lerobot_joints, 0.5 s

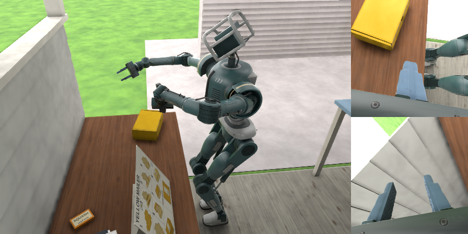R joints 34 76 -33 76 135 -27 62, 599 -521 1058, 92 28 -27, -37 43 -82, 46. L joints 110 34 -106 104 131 -58 -47, 408 11 1068, -16 -54 -83, -97 25 2, 0. Torso joints 413. Base. Camera 653 1207 1839, -21 -81 -56, -97 25 0
{"right_j1.pos": 33.6, "right_j2.pos": 75.8, "right_j3.pos": -32.6, "right_j4.pos": 75.8, "right_j5.pos": 134.5, "right_j6.pos": -27.1, "right_j7.pos": 61.5, "right_grip.pos": 42, "left_j1.pos": 110.1, "left_j2.pos": 34.3, "left_j3.pos": -105.7, "left_j4.pos": 103.8, "left_j5.pos": 130.6, "left_j6.pos": -57.6, "left_j7.pos": -47.3, "left_grip.pos": 0, "t1.pos": 412.7, "forward.pos": 0.0, "left.pos": 0.0, "turn_left.pos": 0.0}

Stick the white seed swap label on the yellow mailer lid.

{"right_j1.pos": 33.5, "right_j2.pos": 75.7, "right_j3.pos": -32.5, "right_j4.pos": 75.6, "right_j5.pos": 134.6, "right_j6.pos": -27.2, "right_j7.pos": 61.3, "right_grip.pos": 42, "left_j1.pos": 110.1, "left_j2.pos": 34.1, "left_j3.pos": -105.7, "left_j4.pos": 103.6, "left_j5.pos": 130.6, "left_j6.pos": -57.6, "left_j7.pos": -47.3, "left_grip.pos": 0, "t1.pos": 412.6, "forward.pos": -27.8, "left.pos": 43.8, "turn_left.pos": 13.4}
